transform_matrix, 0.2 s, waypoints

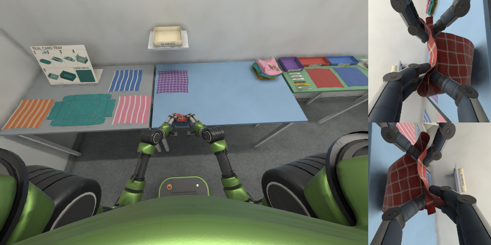R 504 -46 944, 84 50 -21, 24 0 97, 0, tips 0 -5 144, 12 7 146, -12 8 146. L 507 32 937, 82 -53 -21, -24 0 -97, 0, tips 0 6 143, 12 -6 145, -12 -8 145. Base. Camera 97 -3 1634, 48 -2 -88, -4 -100 0
right matrix: -0.488 0.242 0.839 0.504 0.864 -0.002 0.503 -0.046 0.123 0.970 -0.208 0.944; gripper: 0.000; thumb: 0.000 -0.005 0.144; index: 0.012 0.007 0.146; middle: -0.012 0.008 0.146
left matrix: -0.512 -0.241 0.824 0.507 -0.850 0.003 -0.527 0.032 0.124 -0.971 -0.207 0.937; gripper: 0.000; thumb: 0.000 0.006 0.143; index: 0.012 -0.006 0.145; middle: -0.012 -0.008 0.145
base: 0.000 0.000 0.000

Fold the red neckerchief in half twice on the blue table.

right matrix: -0.491 0.217 0.844 0.494 0.864 0.000 0.503 -0.045 0.110 0.976 -0.187 0.964; gripper: 0.001; thumb: 0.000 0.000 0.142; index: 0.012 0.002 0.144; middle: -0.012 0.003 0.144
left matrix: -0.515 -0.216 0.829 0.496 -0.850 0.002 -0.527 0.033 0.112 -0.976 -0.185 0.957; thumb: 0.000 -0.008 0.136; index: 0.012 0.005 0.140; middle: -0.012 0.004 0.140
